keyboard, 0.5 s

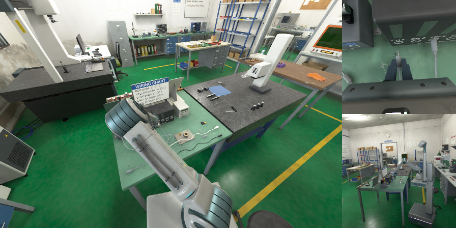R -158 697 588, -20 90 39, 89 0 46, 11. Base. Head -10 42. Camera 748, 0 67 74, 100 0 0

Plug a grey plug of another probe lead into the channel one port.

> a5 f2 w15 x11
